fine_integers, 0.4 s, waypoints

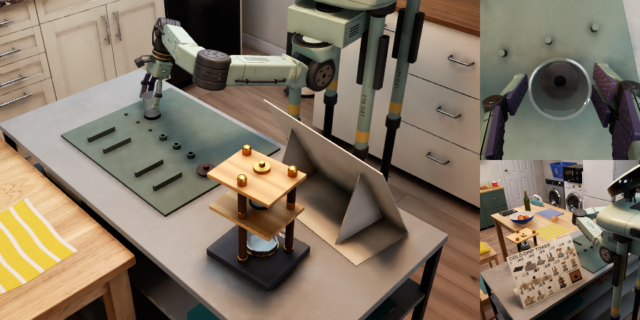R 488 -464 875, 32 -12 -94, -36 -93 0, 72. Base. Camera 1573 860 1828, -62 -53 -58, -65 76 -1
48808,-46371,87529,29862,-5570,5247,7172,0,0,0

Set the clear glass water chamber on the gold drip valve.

48779,-46373,87237,29849,-5574,5245,4686,0,4,1
